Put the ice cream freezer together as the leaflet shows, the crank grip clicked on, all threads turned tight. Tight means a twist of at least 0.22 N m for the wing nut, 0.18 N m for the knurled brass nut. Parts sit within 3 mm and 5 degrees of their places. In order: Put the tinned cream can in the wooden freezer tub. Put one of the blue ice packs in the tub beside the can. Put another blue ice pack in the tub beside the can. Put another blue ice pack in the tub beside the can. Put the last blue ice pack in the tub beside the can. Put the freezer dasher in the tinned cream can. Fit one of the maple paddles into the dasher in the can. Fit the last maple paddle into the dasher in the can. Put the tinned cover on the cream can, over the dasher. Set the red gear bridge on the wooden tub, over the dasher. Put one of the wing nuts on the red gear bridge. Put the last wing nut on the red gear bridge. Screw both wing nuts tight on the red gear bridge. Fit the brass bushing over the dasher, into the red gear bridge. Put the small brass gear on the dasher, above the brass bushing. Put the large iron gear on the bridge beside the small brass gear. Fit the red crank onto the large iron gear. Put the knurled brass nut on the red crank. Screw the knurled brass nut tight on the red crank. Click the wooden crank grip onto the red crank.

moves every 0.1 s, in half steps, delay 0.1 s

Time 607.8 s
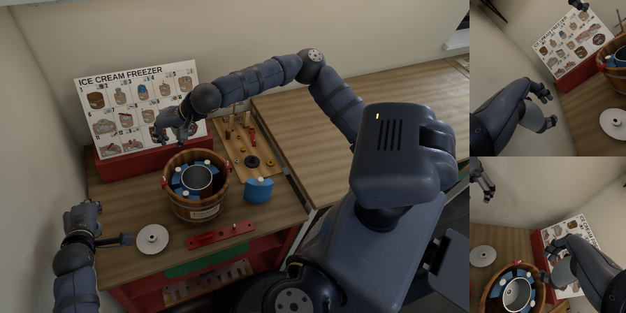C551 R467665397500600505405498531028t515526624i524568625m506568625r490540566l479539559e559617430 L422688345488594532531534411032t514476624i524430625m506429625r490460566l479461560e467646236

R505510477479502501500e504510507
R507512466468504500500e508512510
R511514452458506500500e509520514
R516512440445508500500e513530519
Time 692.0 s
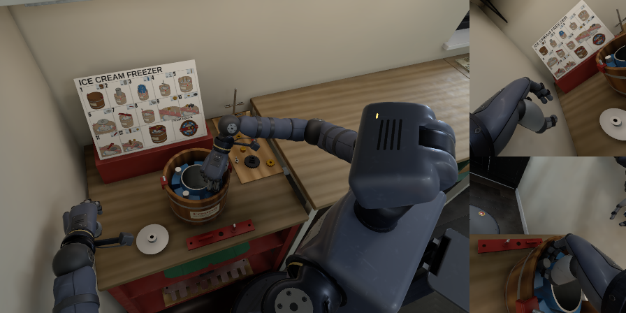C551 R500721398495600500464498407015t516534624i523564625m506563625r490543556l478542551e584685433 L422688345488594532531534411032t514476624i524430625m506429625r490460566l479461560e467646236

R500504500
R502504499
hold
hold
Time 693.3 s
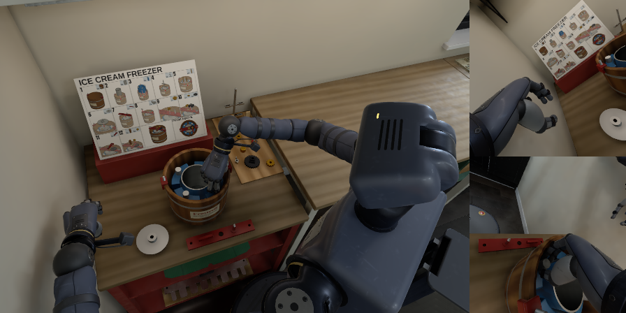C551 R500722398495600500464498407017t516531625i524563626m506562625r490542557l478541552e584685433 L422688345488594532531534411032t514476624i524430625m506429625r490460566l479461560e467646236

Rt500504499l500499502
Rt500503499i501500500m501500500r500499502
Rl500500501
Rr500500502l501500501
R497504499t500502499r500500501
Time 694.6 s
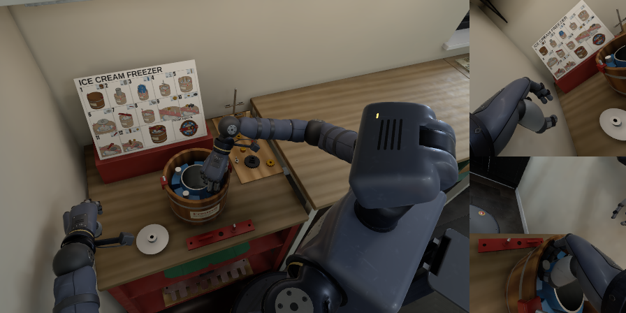C551 R500722398495600500464498407025t516525625i524566625m507565625r490541560l478540555e584686433 L422688345488594532531534411032t514476624i524430625m506429625r490460566l479461560e467646236

R499500498i500506501m500502501
Rr500499503
Rr500500502l500500501
Rt500501501l500500501
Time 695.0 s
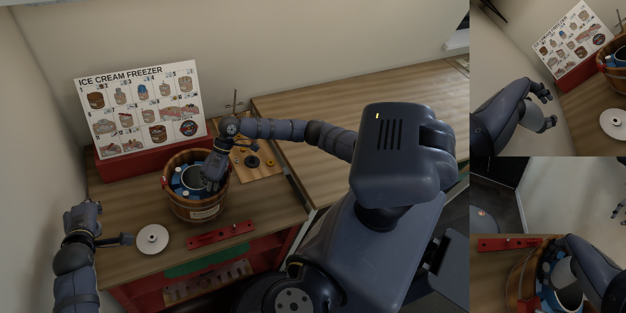C551 R499722398495600500464498407035t515522624i524573626m507570626r490540565l479539558e584686433 L422688345488594532531534411032t514476624i524430625m506429625r490460566l479461560e467646236

hold
R502496499t500502501
R502484499i500500499
R501470497
R499458498i500499500
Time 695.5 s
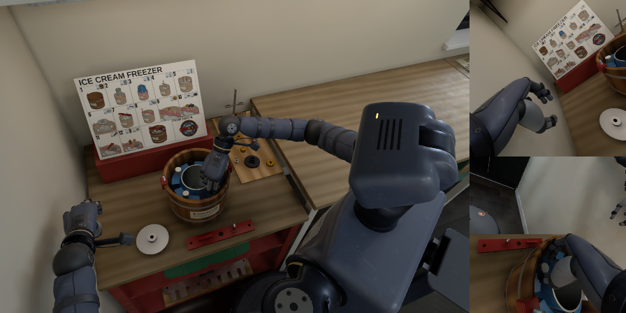C551 R500720398495600500464498407035t515522625i523574625m507570626r490540566l478539559e584685433 L422688345488594532531534411032t514476624i524430625m506429625r490460566l479461560e467646236

R500456500t500502499i500497500
R501460502t500500499
R501470502
R500482500
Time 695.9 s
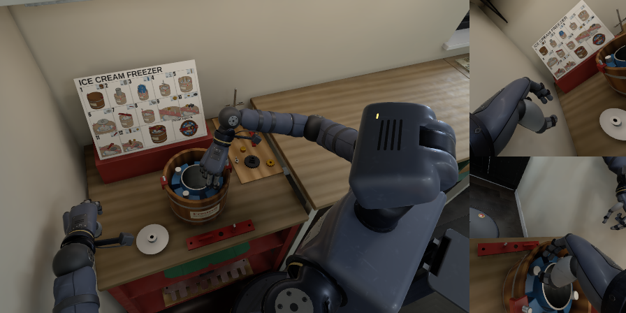C551 R500711398495600500464498407032t515524624i523571625m507570626r490540566l478539559e583682435 L422688345488594532531534411032t514476624i524430625m506429625r490460566l479461560e467646236

hold
hold
hold
R500516506499506498500
R501532510499512496500
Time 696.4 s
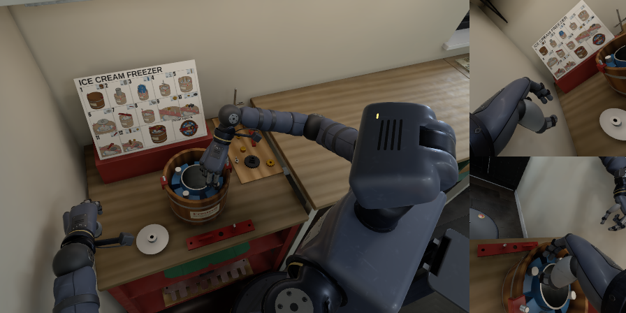C551 R500710398495600500464498407032t515523624i523571625m507570626r490540566l478539559e582681435 L422688345488594532531534411032t514476624i524430625m506429625r490460566l479461560e467646236

R501540510499512496500
R501540508499508498500
R501538504
R501532502
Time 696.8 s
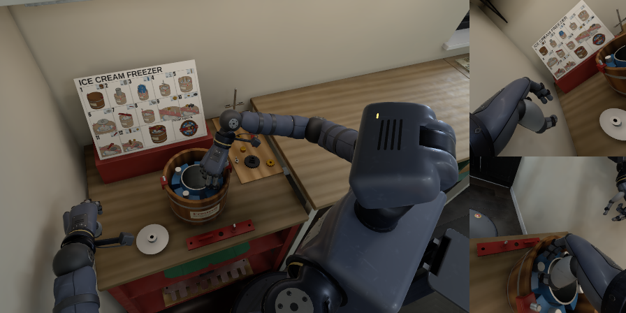C551 R500718400497600499456498410032t515523624i523571625m507570626r490540566l478539559e585685434 L422688345488594532531534411032t514476624i524430625m506429625r490460566l479461560e467646236

R500518500
hold
hold
Rt500503500i500497500m500495499
R502500499t500504500i500496500m500494499
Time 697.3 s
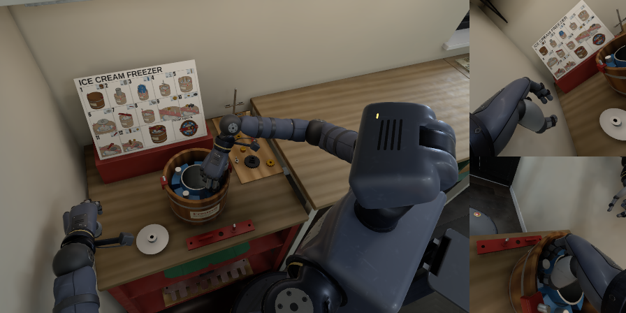C551 R500722400497600499456498410032t515523624i523571625m507570626r490540566l478539559e585686433 L422688345488594532531534411032t514476624i524430625m506429625r490460566l479461560e467646236

hold
R500502500t500503500i500496500m500496500
Rt500503500i500496500m500496500
R500500500t500503500i500496500m500496500
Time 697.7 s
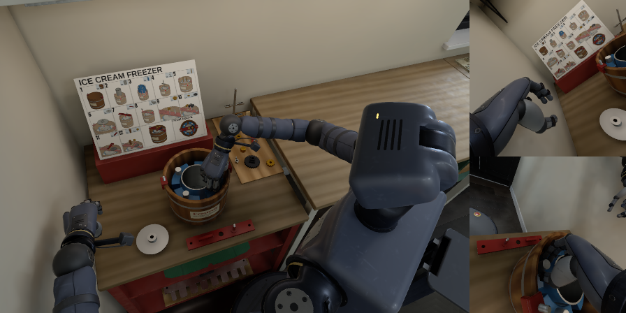C551 R500722400497600500456498410022t515527624i523566625m507563625r490540566l478539559e585686433 L422688345488594532531534411032t514476624i524430625m506429625r490460566l479461560e467646236

Rt500504500i500496500m500496500
Ri500496500m500498500
Rt500499500i500496500m500501500
Rt500502500i500499500m500498500
Rt500509498i499498499m499495498r500500499l501500499
Rt501513497i499496499m499494498r500500497l501500497
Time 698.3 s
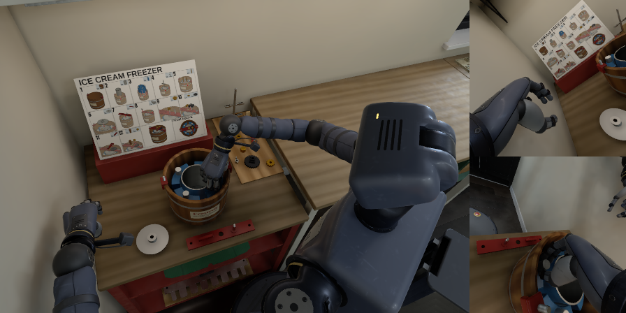C551 R500722400497600500457498410017t515529625i524561626m507561626r490540566l478539559e585686433 L422688345488594532531534411032t514476624i524430625m506429625r490460566l479461560e467646236

hold
Ri499494498m500494498r500500497l501500497
Rr500500497l501501497
Rt501511497m500493498
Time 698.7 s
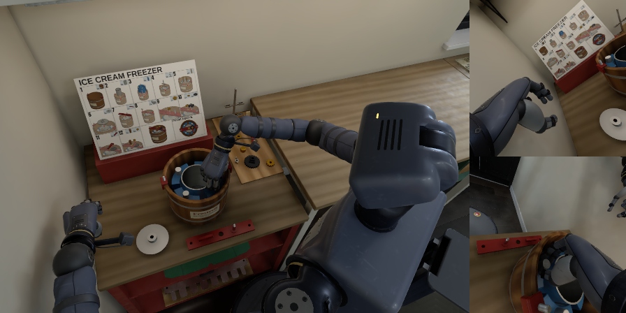C551 R500722400497600500457498410015t515531624i523561625m506560625r490540562l479539556e585686433 L422688345488594532531534411032t514476624i524430625m506429625r490460566l479461560e467646236

Rt501512496r500500497l500500498
Rr500500497l500500498
Rt501513496m500494497l500500498
Ri499494498r499501498l500501498
Rm500493497
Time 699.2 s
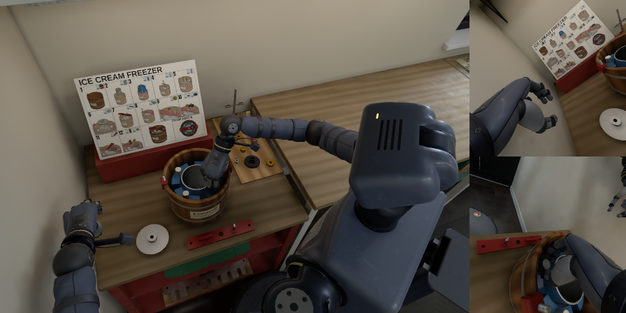C551 R500722400497600500457498410015t515531624i523561625m506560625r490541558l479540552e585686433 L422688345488594532531534411032t514476624i524430625m506429625r490460566l479461560e467646236

Rl500501499
Rt501514496r500501499l500501499
Ri499493498
Rr500501499
Rt501515496r500502499
hold
Rm499492497
Rt501516495
R502498499
R501492497
R501484497
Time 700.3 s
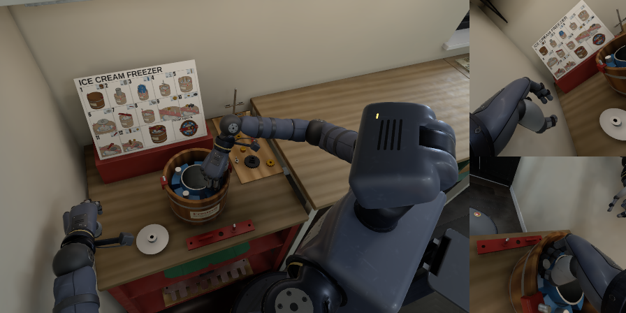C551 R500722400497600500457498410014t515531624i523561625m506559625r490543556l478541551e586686433 L422688345488594532531534411032t514476624i524430625m506429625r490460566l479461560e467646236

R501474496
R503472495501498502500
R501468496
R499464496501496502500
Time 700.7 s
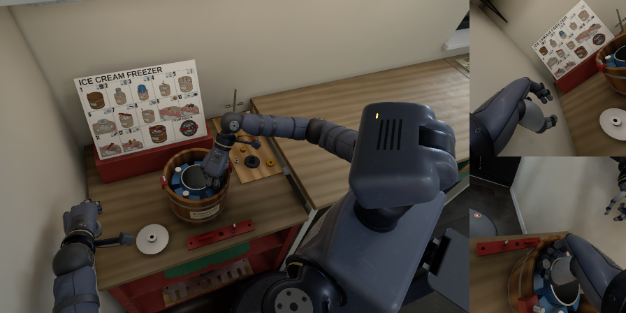C551 R500717399496600500457498410014t515531624i523561625m506559626r490543556l478541551e585684434 L422688345488594532531534411032t514476624i524430625m506429625r490460566l479461560e467646236

R498464494501494502500
R498470494501496502500
R499480496
hold
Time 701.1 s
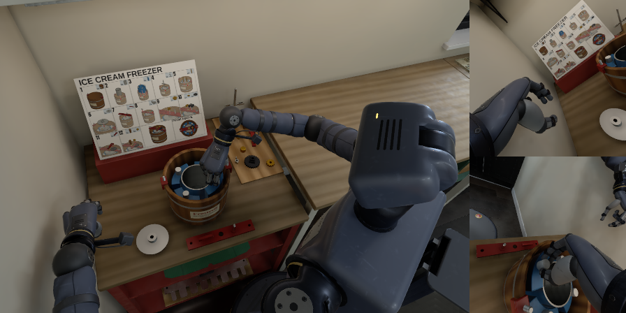C551 R500711398495600500460498408014t515531624i523561625m506559626r490543556l478541551e583682435 L422688345488594532531534411032t514476624i524430625m506429625r490460566l479461560e467646236

hold
R502498499
R502494499
R502474499
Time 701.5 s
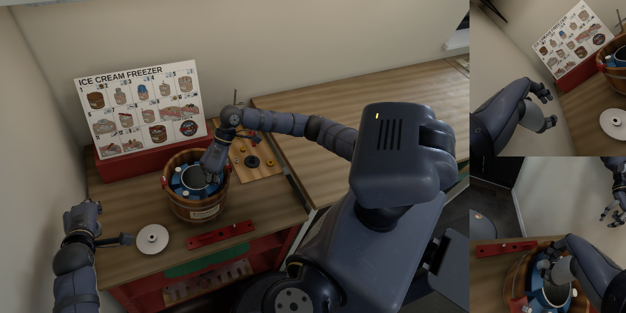C551 R500711398495600500460498408014t515531624i523561625m506559626r490543556l478541551e583682435 L422688345488594532531534411032t514476624i524430625m506429625r490460566l479461560e467646236

R500452500
R500436500e487468513
R501428497500498500500e486464513
R502424499
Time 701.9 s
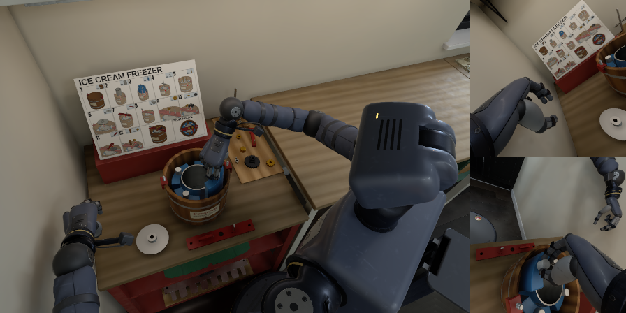C551 R500698398495600500460498408014t515531624i523561625m506559626r490543556l478541551e581676437 L422688345488594532531534411032t514476624i524430625m506429625r490460566l479461560e467646236

R502426499
R500426500
R497428499
R490432501
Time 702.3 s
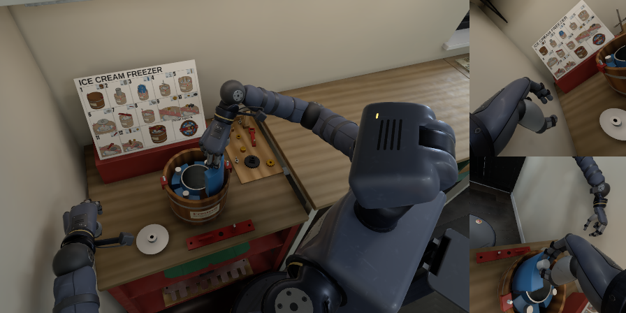C551 R500685398495600500461498408014t515531624i523561625m506559626r490543556l478541551e578671438 L422688345488594532531534411032t514476624i524430625m506429625r490460566l479461560e467646236

R479444505
R461466511
R446488514t501515495i499492497m500492496
R438498517
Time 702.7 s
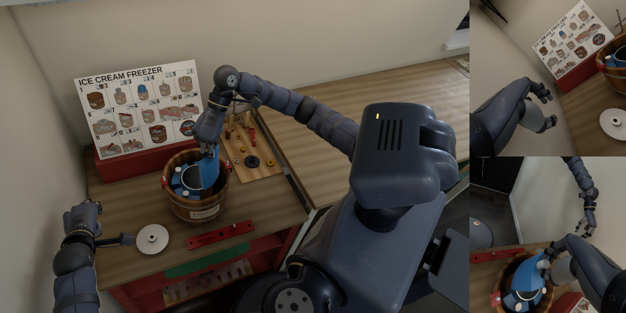C551 R493675400495600500461498408014t515531624i524561625m506559626r490543556l478541551e571664438 L422688345488594532531534411032t514476624i524430625m506429625r490460566l479461560e467646236

R440498516
R448498513
R457498510
R475498506
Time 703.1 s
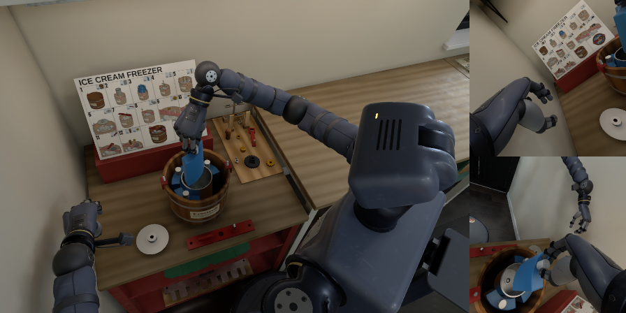C551 R481676403496600500461498408014t515531624i524561625m506559625r490543556l478541551e561660433 L422688345488594532531534411032t514476624i524430625m506429625r490460566l479461560e467646236

R492496503
hold
hold
hold
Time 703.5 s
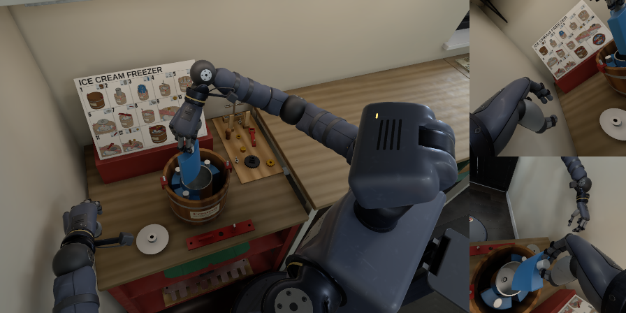C551 R479676404495600500461498408014t515531624i524561625m506559625r490543556l478541551e559659431 L422688345488594532531534411032t514476624i524430625m506429625r490460566l479461560e467646236

R523498494501502502500
R544498487501504502500
R558496485e549516528
R564496485500504500500
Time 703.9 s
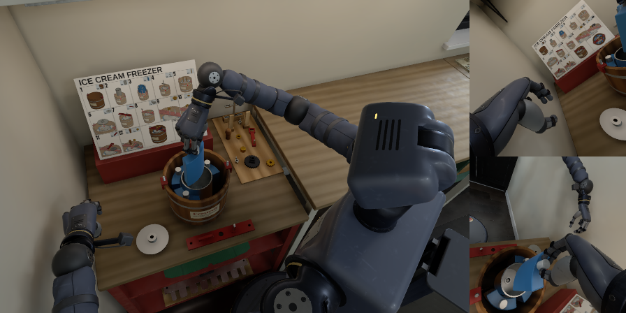C551 R486676401494600501459498409014t515531624i524561625m506559625r490543556l478541551e565662435 L422689345488594532531534411032t514476624i524430625m506429625r490460566l479461560e467646236

R564496485500504500500
R560502484500504500500
R546520487
R530542490500502500500
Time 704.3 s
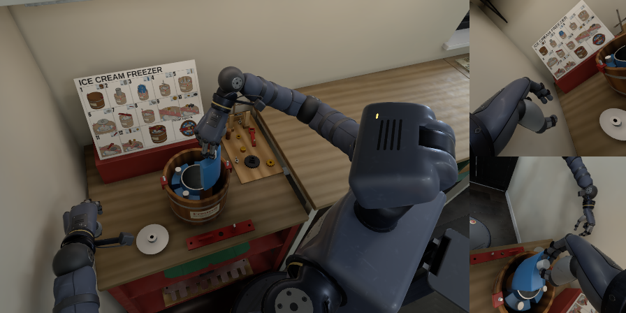C551 R498676398494600501456498410014t515531624i524561625m506559625r490543556l478541551e574665439 L422688345488594532531534411032t514476624i524430625m506429625r490460566l479461560e467646236

R514558497
R504568499
R500574500
R500576500
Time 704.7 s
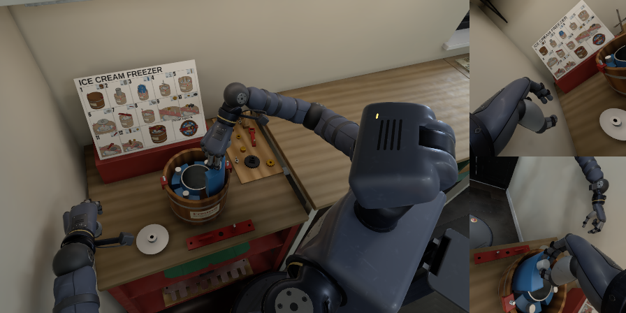C551 R500692398494600501456498410014t515531624i524561625m506559625r490543556l478541551e581674438 L422688345488594532531534411032t514476624i524430625m506429625r490460566l479461560e467646236

R498576501
R498576501
R498576501
R498570501500500500500
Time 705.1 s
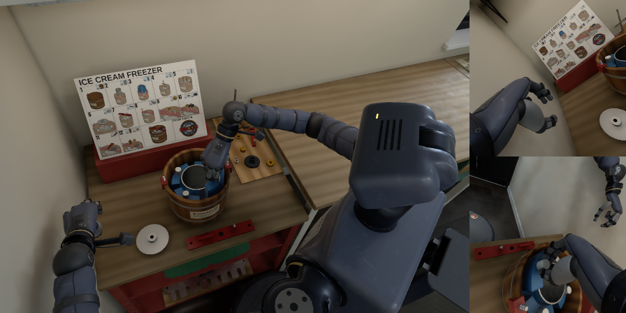C551 R500709398494600501456498410014t515531624i524561625m506559625r490543556l478541551e585682436 L422688345488594532531534411032t514476624i524430625m506429625r490460566l479461560e467646236

R500552500
R500530500
R500518500
R502512499
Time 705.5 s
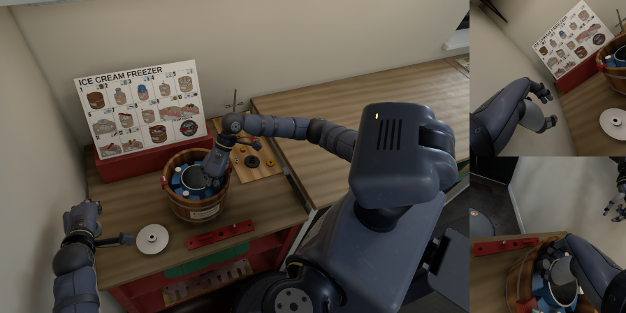C551 R500718398494600501456498410014t515531624i524561625m506559625r490543556l478541551e586685434 L422688345488594532531534411032t514476624i524430625m506429625r490460566l479461560e467646236

R502510499
R500510500
R500510500
R502506499
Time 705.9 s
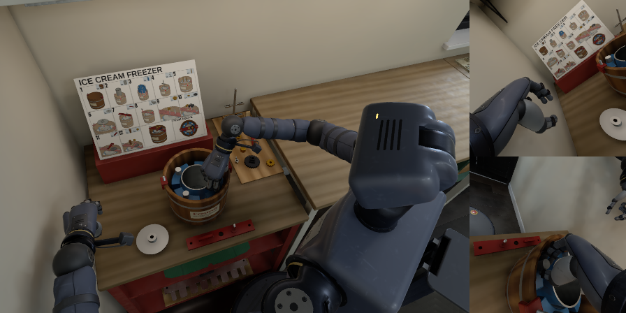C551 R500721398494600501456498410014t515531624i524561625m506559625r490543556l478541551e586686434 L422688345488594532531534411032t514476624i524430625m506429625r490460566l479461560e467646236

R502504499
R500502500
R500502500
hold
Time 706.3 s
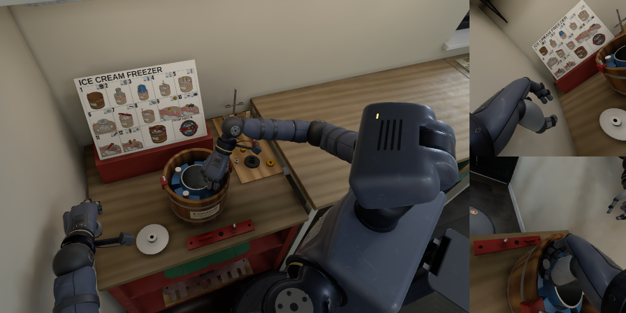C551 R500722398494600501456498410014t515531624i524561625m506559625r490543556l478541551e587686433 L422688345488594532531534411032t514476624i524430625m506429625r490460566l479461560e467646236

hold
Rt500508498i499496499m500497499
Rt500501500i500501500m500500501
Rt500499500i500502500m500502500
Rt500498500i500503500m500503500
Rt500498500
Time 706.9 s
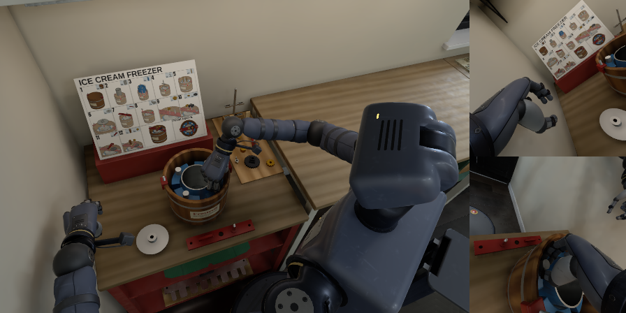C551 R500722398494600501456498410017t515529625i524562625m506559626r490543556l478541551e587686433 L422688345488594532531534411032t514476624i524430625m506429625r490460566l479461560e467646236

Rm500502500
hold
Rt500501499
hold
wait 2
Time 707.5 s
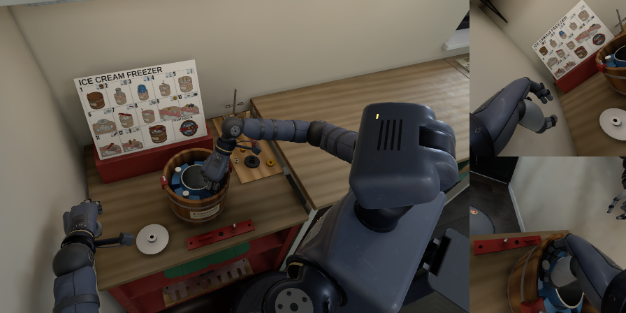C551 R500722398494600501456498410022t515526624i524564625m506562625r490543556l478541551e587687433 L422688345488594532531534411032t514476624i524430625m506429625r490460566l479461560e467646236

hold
Rt501502500
hold
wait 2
Rt501499500i500503500m500505500r500498504l500500502
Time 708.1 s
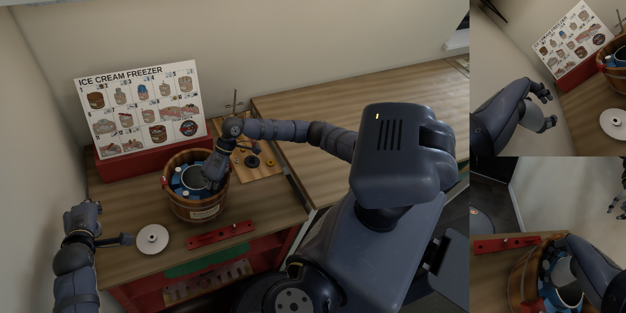C551 R500722398494600501456498410021t515527624i524564625m506562625r490543556l478541551e587687433 L422688345488594532531534411032t514476624i524430625m506429625r490460566l479461560e467646236

Rl500499503
Rt501498500i500503500r500498507l501498506
Rt500499500l500499504
hold
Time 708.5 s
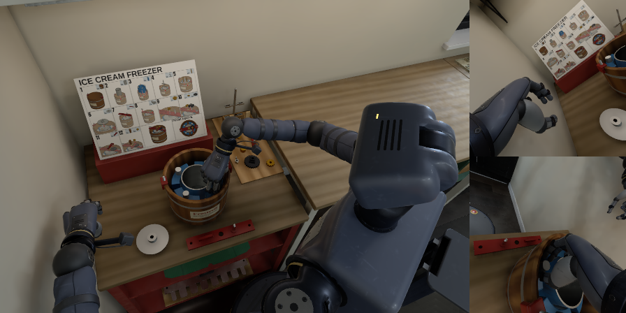C551 R500722398494600501456498410027t516525624i524567625m506567625r490541562l479540555e587687433 L422688345488594532531534411032t514476624i524430625m506429625r490460566l479461560e467646236

R500498500r500500502l500500502
Rr500500502
Rr500500502
Rl500500502
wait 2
R499500498
